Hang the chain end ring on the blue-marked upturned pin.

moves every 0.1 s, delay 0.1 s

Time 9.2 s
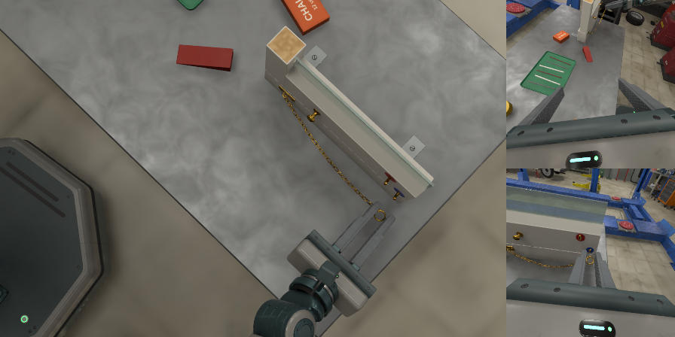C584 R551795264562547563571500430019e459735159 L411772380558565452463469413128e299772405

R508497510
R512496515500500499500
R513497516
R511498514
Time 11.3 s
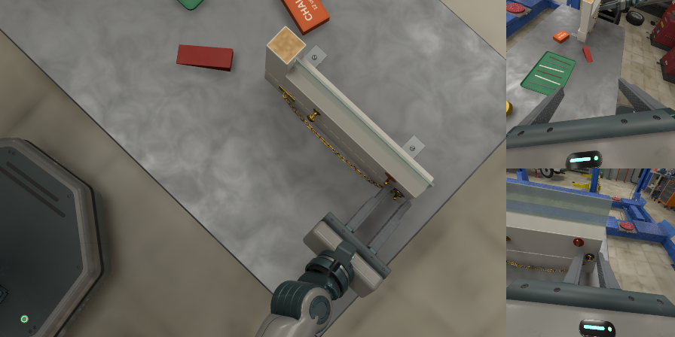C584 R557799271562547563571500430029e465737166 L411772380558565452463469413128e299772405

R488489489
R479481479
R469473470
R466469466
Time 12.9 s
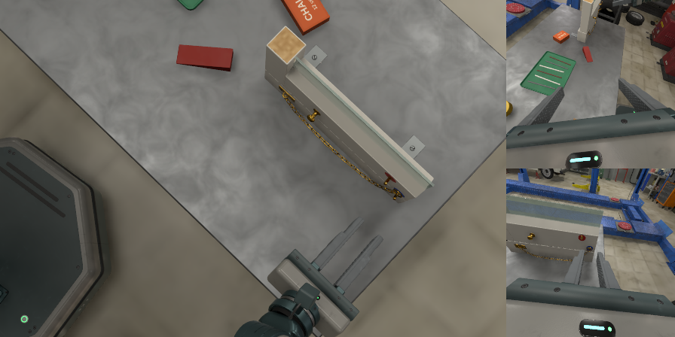C584 R543786257563547562571500429029e450729151 L411772380558565452463469413128e299772405

hold
hold
hold
hold
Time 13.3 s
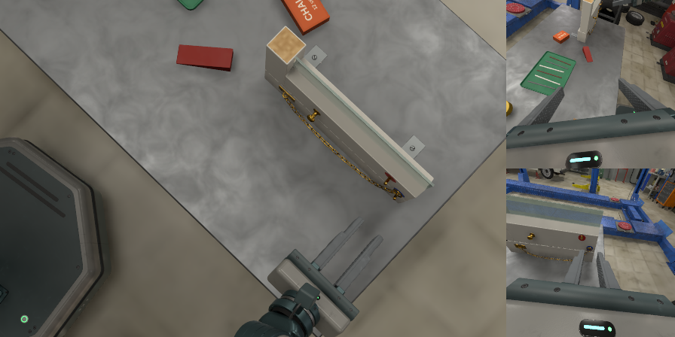C584 R543786257563547562571500429029e450729151 L411772380558565452463469413128e299772405

done
